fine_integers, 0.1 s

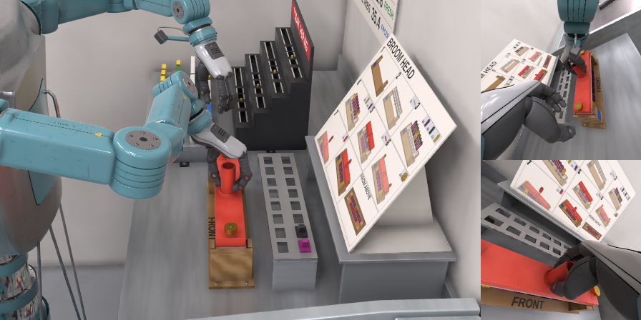R 508 -14 129, 0 0 -100, 93 -38 1, 23, tips 12 28 124, 24 66 125, 6 66 125. L 487 186 213, 0 0 -100, -62 79 0, 40, tips 15 -19 124, 24 -74 125, 6 -74 125. Base. Camera 460 -1185 899, 5 85 -52, 100 -5 2
50838,-1438,12928,26038,17479,20,2251,1176,2820,12387,2379,6552,12505,638,6590,12466,48738,18642,21339,-10286,29644,-3,3998,1514,-1902,12401,2352,-7418,12496,629,-7381,12475,0,0,0

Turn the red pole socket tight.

50845,-1453,13024,24566,19626,-25,2469,1376,2620,12387,2379,6752,12505,638,6690,12467,48746,18581,21319,-10286,29645,-3,4002,1498,-1917,12401,2348,-7345,12497,633,-7389,12471,1,6,0
